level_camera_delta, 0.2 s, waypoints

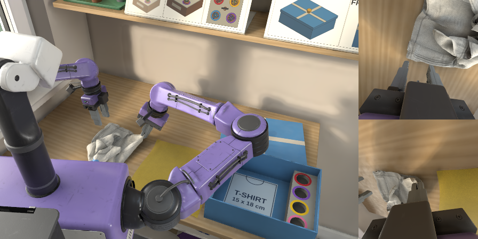R -116 795 877, -34 93 13, 86 37 -34, 3. L -290 786 950, 12 99 -5, -37 0 -93, 44. Base. Camera 841, 1 64 77, 100 -1 0

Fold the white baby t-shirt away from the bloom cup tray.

R500505502500500500502 L519507492503500507500 B500500500
